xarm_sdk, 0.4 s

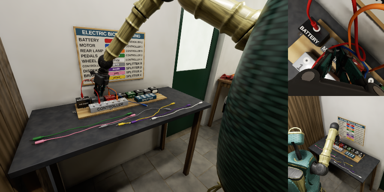R 926 -104 92, 37 6 -93, 10 -99 -2, 12. Base. Camera 194 378 408, 54 -75 -37, -80 -59 3
arm.set_servo_cartesian([926.1, -104.3, 91.8, -178.8, -22.0, 5.5])
arm.set_gripper_position(87)
base.move(0.0, 0.0, 0.0)

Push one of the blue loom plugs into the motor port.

arm.set_servo_cartesian([927.0, -103.8, 78.2, -178.9, -21.8, 5.6])
arm.set_gripper_position(3)
